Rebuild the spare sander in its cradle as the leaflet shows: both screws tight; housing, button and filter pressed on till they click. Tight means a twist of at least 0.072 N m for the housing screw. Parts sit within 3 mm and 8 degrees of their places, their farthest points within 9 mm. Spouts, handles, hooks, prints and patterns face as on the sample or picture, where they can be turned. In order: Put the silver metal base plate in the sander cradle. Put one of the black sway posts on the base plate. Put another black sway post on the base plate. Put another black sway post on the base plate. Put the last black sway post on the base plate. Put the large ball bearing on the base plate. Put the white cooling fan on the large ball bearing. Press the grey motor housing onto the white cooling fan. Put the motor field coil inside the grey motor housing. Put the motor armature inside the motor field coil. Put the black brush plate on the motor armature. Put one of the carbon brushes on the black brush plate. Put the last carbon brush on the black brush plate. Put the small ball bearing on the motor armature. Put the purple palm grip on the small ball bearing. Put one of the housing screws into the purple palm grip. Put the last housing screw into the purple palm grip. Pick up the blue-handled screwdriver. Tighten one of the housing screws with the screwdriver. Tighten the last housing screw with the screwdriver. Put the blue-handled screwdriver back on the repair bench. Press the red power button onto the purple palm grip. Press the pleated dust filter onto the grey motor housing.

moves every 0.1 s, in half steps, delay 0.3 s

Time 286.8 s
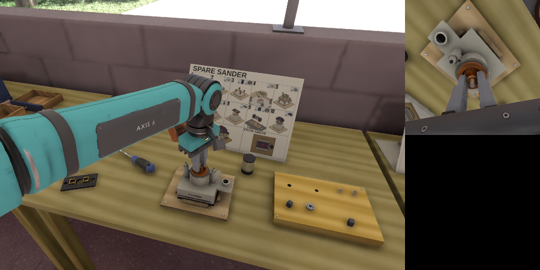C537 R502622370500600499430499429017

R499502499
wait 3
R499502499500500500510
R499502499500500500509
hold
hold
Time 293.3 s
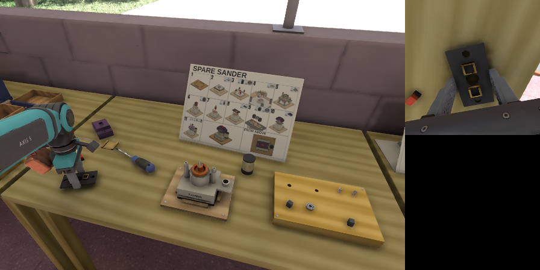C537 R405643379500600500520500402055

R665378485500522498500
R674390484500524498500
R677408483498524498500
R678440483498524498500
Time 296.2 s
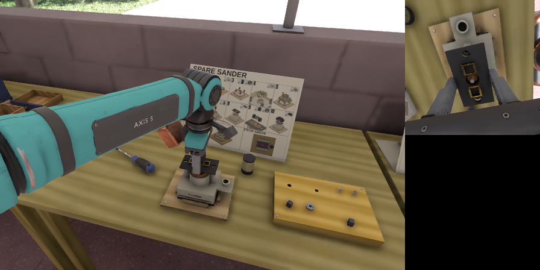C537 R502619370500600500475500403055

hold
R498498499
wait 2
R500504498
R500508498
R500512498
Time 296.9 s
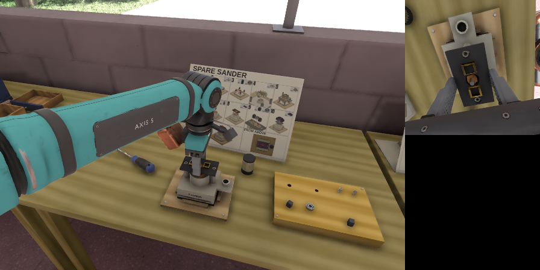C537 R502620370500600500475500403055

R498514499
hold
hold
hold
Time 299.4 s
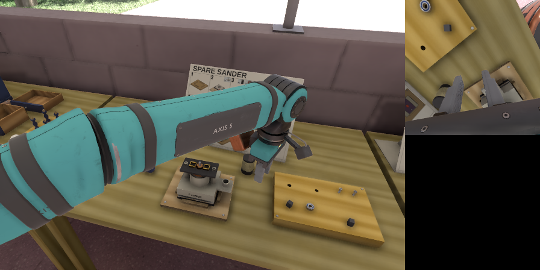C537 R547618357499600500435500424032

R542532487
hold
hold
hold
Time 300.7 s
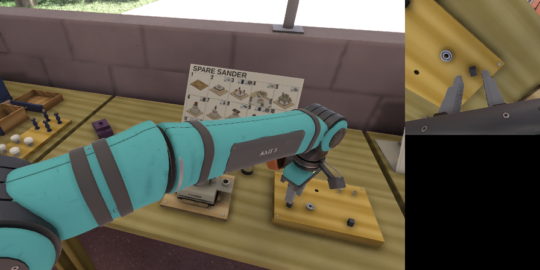C537 R566631351500600500422500437032

R494522501
R494520501
R497522500
R497524500
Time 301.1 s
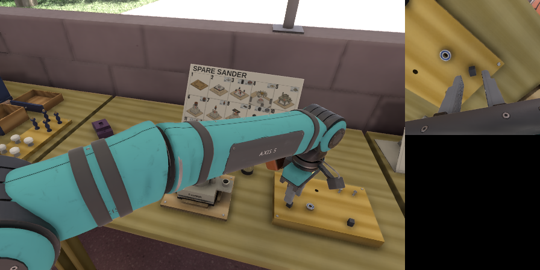C537 R566631351500600500423500436032

R498524499
R498518499
R498510499
hold
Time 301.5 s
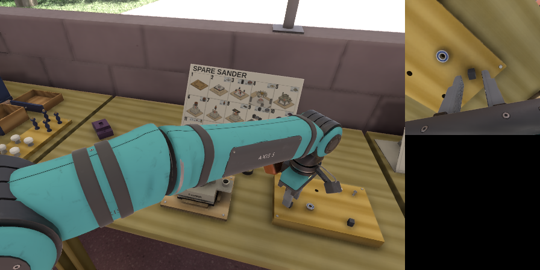C537 R566635351500600500424500435032

hold
R496498499500500500468
hold
hold
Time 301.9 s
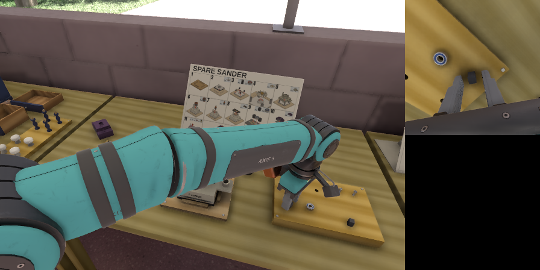C537 R566638351500600500424500435032

R498498499
hold
hold
hold
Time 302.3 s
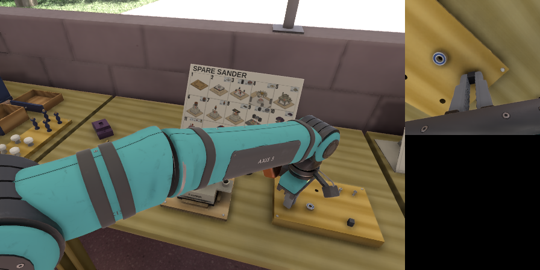C537 R566638351500600500424500435011

R496484499
R490466502500498500500
R471436507500492500500
R445408516500484500500
R405386527500472500500
R372376537500462500500
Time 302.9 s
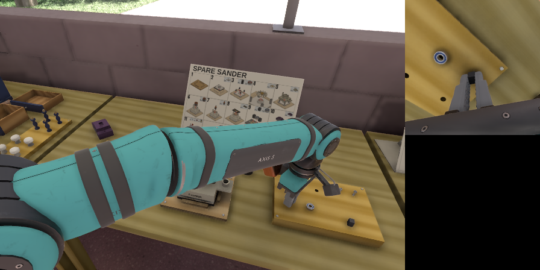C537 R565636351500600500424500435011

R344386546500454500500
R331402550500452500500
R324432553501450502500
R324460553501448502500
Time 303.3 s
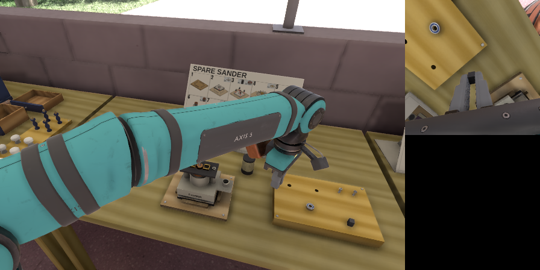C537 R551619356500600500434500424011

R335482549501452502500
R355494541501458502500
R389508531501468502500
R425518521501478502500
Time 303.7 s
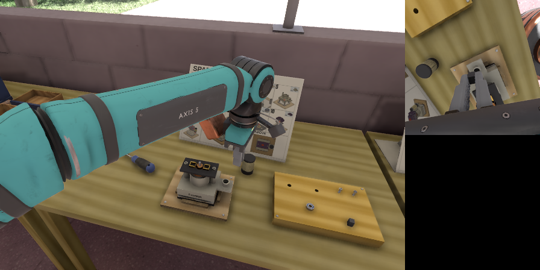C537 R525609364501600500457500410011

R457530511
R481532505
R492524500
R498514499500498500500
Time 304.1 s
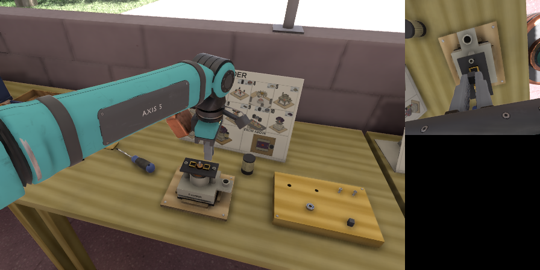C537 R508610369500600500473500404011

hold
hold
hold
hold
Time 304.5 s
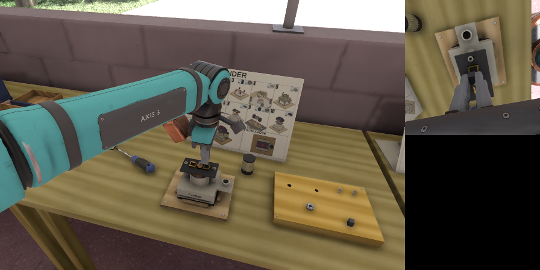C537 R506614370500600500475500403011

hold
hold
R500498498
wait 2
R501500496
R500502494
R500504492
R500506494
R499508494
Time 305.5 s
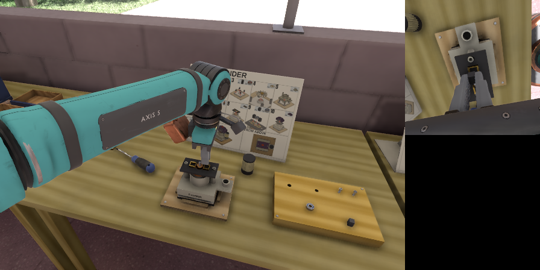C537 R507615369500600500475500403011

R499510496
R498510499
R500508498
R500506500
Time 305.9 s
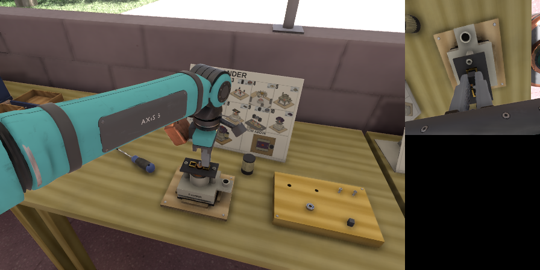C537 R507616369500600500475500403011

R500502498
hold
hold
hold
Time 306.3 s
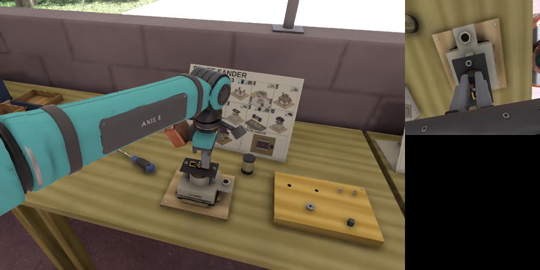C537 R507617369500600500475500403011

R498500500
hold
R498504500
R498506499
R498508499
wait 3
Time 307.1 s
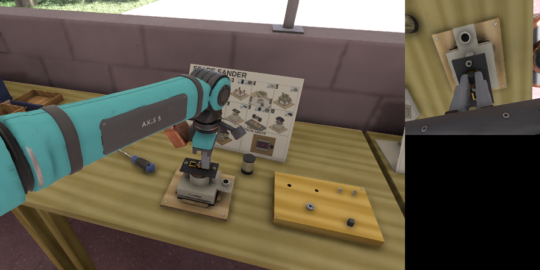C537 R507618369500600500475500403011

R498502499500500500510
R498502499500500500508
hold
hold
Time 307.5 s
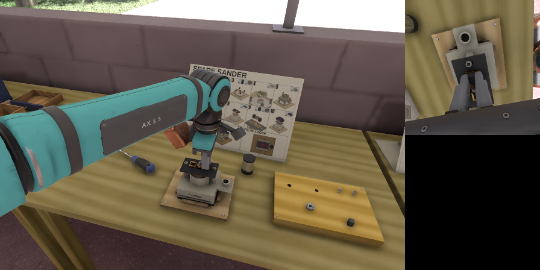C537 R507618369500600500475500403011

R500494498
R500484498
R501470498
R509460496500506500500
R526456489502514500500
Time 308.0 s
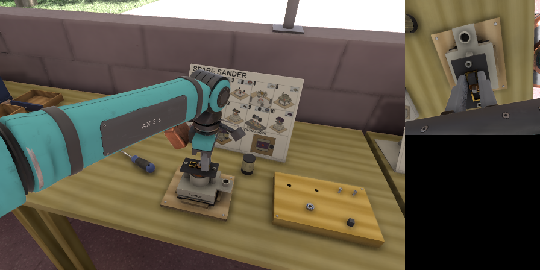C537 R507619369500600500475500403019

R559466479500532500500
R593480468500550500500
R629492457500568500500
R652498448500580500513
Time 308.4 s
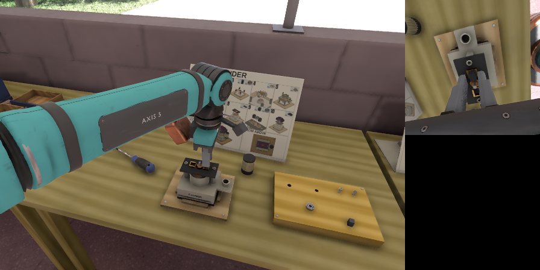C537 R508614368500600500473500404019

R666498442500588500500
R673498439499592498500
R675498438499594498500
R676498439499594499500
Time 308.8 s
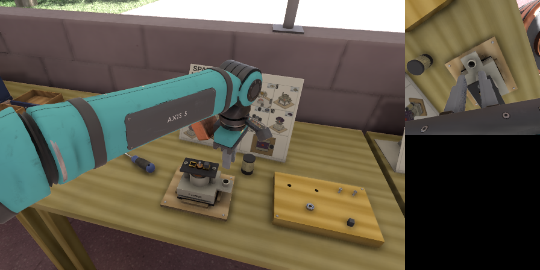C537 R525612363500600500445500417031

R676502438500594497500
R675508439499594497500
R674530440499594497500
R672552440500592498500
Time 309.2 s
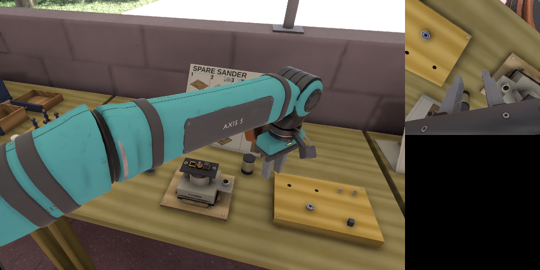C537 R556612352499600500409499459032

R663578445500586498500
R647590449500578498500
R613582460498560498500
R580562472500544498500
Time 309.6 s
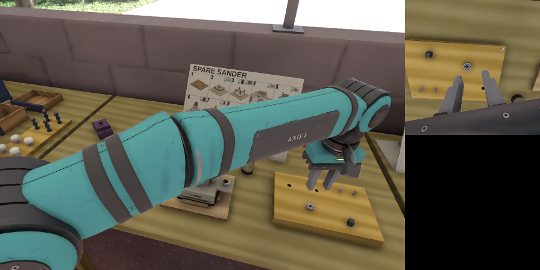C537 R580615344499600500400499502032

R543536483499524498500
hold
hold
hold
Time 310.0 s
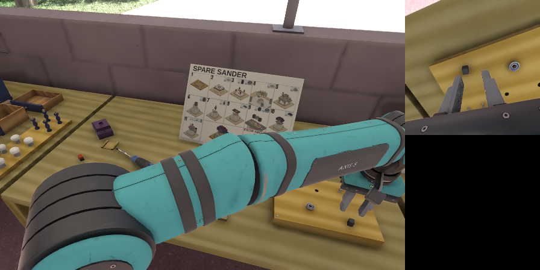C537 R600628337499600500408499538032

hold
hold
hold
R496496502
hold
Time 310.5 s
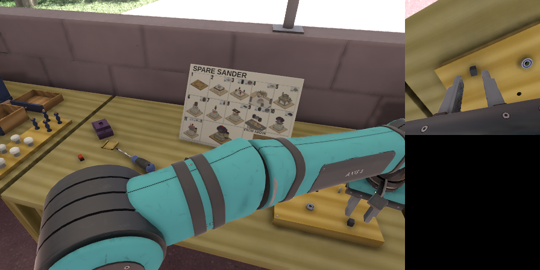C537 R603631336500600500410500543032

hold
R496506502500498500500
R495516503500496500500
R495520503
R496520502
R498520501
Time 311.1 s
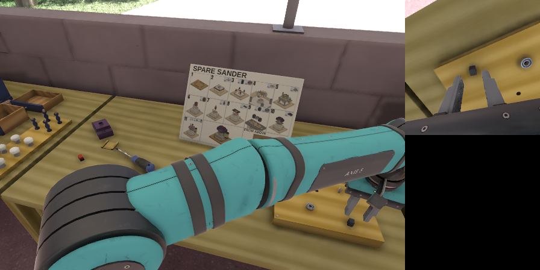C537 R603631337500600500410500543032

R497524499
R497524499
R497520499
hold
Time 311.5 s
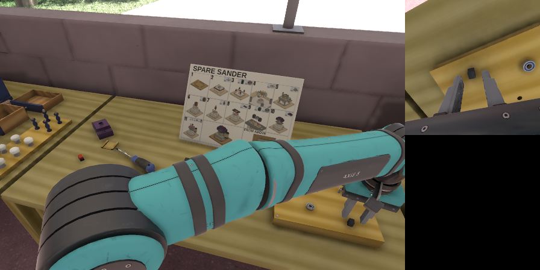C537 R602634337500600500409500541032

hold
hold
R497496499500500500468
hold
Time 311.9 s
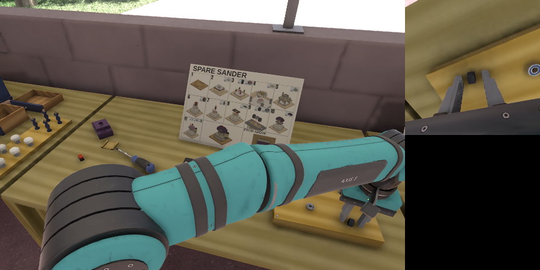C537 R602638337500600500409500541032

hold
hold
hold
hold
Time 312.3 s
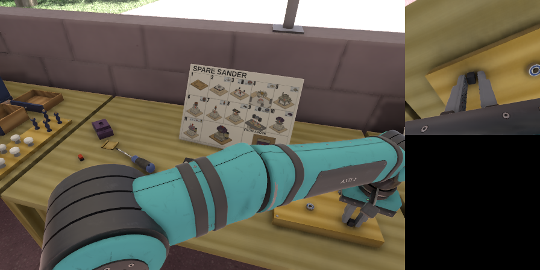C537 R602638337500600500409500541011

R497486499
R492470501500502500500
R476440506500508500500
R451414513500516500500
R417394525499530498500
R386384536499542498500
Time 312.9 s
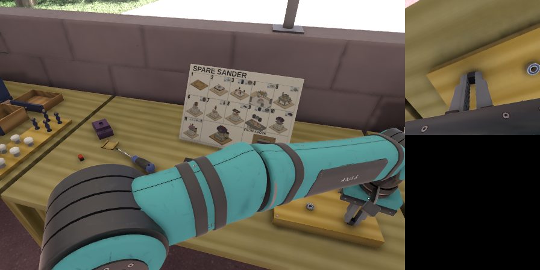C537 R602636337500600500409500541011

R358386544500554500500
R343398550500560500500
R334424551501562502500
R333452551501562502500
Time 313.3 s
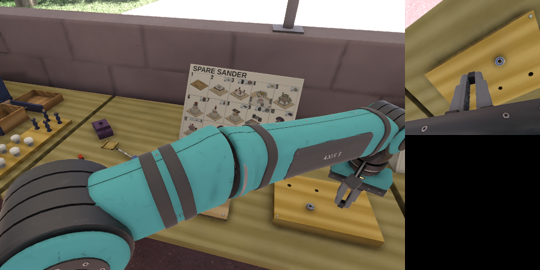C537 R590621342500600500417501555011

R331476553501564501500
R332488553502564501500
R331494554500564500500
R331496554500564500500
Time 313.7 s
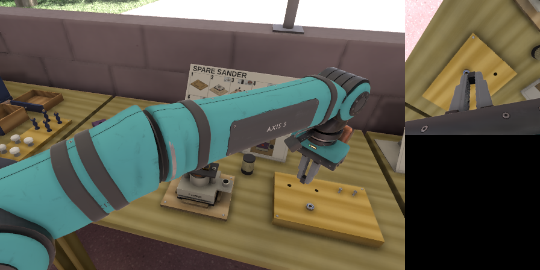C537 R565609350500600500440500580011

R333498553500564500500
R332498553502564501500
R333498553502564501500
R335498553502562500500
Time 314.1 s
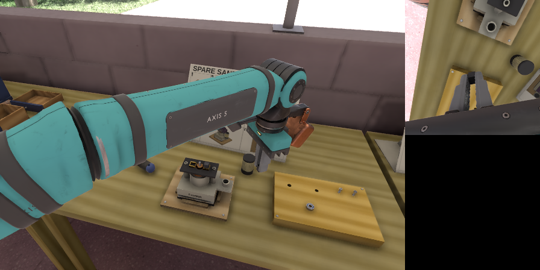C537 R539608358500600499471501596011

R350498548502556500500
R370500540502548502500
R406510530500536502500
R438520519500524502500
